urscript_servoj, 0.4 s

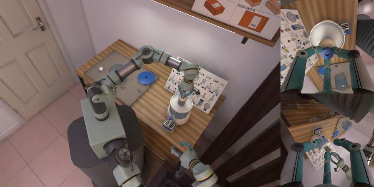R joints 60 79 -42 119 -74 91 103, 354 -250 298, -1 77 -64, -1 64 77, 40, tips 0 -28 147, 24 14 147, -24 14 147. L joints 111 15 -105 73 -101 106 -113, 568 73 272, 0 0 -100, -69 -72 0, 27, tips 0 21 146, 19 -11 146, -18 -10 146. Torso joints 342. Base. Camera 57 -494 1268, 20 55 -81, 94 -35 -2
servoj([1.0497, 1.3741, -0.7334, 2.0851, -1.2986, 1.5833, 1.8018]) # right
rq_move(183) # right
set_thumb([0.000, -0.028, 0.147]) # right
set_index([0.024, 0.014, 0.147]) # right
set_middle([-0.024, 0.014, 0.147]) # right
servoj([1.9433, 0.2636, -1.8370, 1.2668, -1.7697, 1.8535, -1.9782]) # left
rq_move(207) # left
set_thumb([0.000, 0.021, 0.146]) # left
set_index([0.019, -0.011, 0.146]) # left
set_middle([-0.018, -0.010, 0.146]) # left
set_torso([0.342])
set_base([0.000, 0.000, 0.0000])

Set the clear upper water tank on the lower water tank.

set_thumb([0.000, -0.029, 0.147]) # right
set_middle([-0.025, 0.014, 0.147]) # right
servoj([1.9602, 0.2620, -1.8708, 1.2653, -1.7241, 1.8220, -2.6999]) # left
rq_move(234) # left
set_thumb([0.000, 0.010, 0.141]) # left
set_index([0.005, 0.000, 0.138]) # left
set_middle([-0.001, -0.003, 0.138]) # left
set_base([0.000, 0.000, -0.0002])
